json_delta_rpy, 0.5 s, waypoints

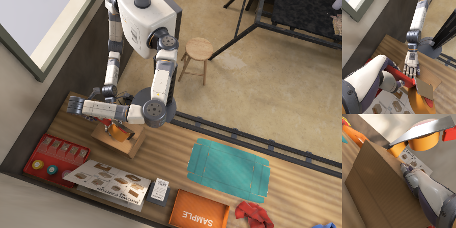R 439 224 935, 23 41 -88, 44 77 47, 27, tips 50 106 74, 27 143 97, 4 153 102, -17 145 97, -40 123 85. L 495 227 1195, -24 43 -87, -7 89 46, 17, tips 12 -28 124, 17 -59 125, 5 -61 126, -12 -49 119, -27 -56 109. Base. Camera 510 734 2241, -28 -26 -92, -79 61 6

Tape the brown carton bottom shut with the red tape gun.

{"right": {"position": {"x": 0.2, "y": -2.1, "z": -9.5}, "rotation": {"roll": -1.0, "pitch": 0.2, "yaw": 0.3}, "grip": 0.28, "thumb": {"thumb_x": -0.8, "thumb_y": -0.2, "thumb_z": 1.0}, "index": {"index_x": 0.8, "index_y": -0.4, "index_z": 0.9}, "middle": {"middle_x": 1.0, "middle_y": -2.0, "middle_z": 2.9}, "ring": {"ring_x": -0.5, "ring_y": -0.8, "ring_z": 0.4}, "little": {"little_x": 0.0, "little_y": -0.1, "little_z": 0.1}}, "left": {"position": {"x": 0.3, "y": 5.7, "z": 15.2}, "rotation": {"roll": 7.3, "pitch": 3.1, "yaw": 0.6}, "grip": 0.01, "thumb": {"thumb_x": 12.1, "thumb_y": -41.9, "thumb_z": -20.0}, "index": {"index_x": 3.2, "index_y": 21.1, "index_z": -9.9}, "middle": {"middle_x": -0.1, "middle_y": 13.3, "middle_z": -6.2}, "ring": {"ring_x": 0.0, "ring_y": 0.1, "ring_z": 1.0}, "little": {"little_x": 0.1, "little_y": 0.0, "little_z": 0.0}}, "base": {"forward": 0.2, "left": -0.1, "turn_left": 0.0}}
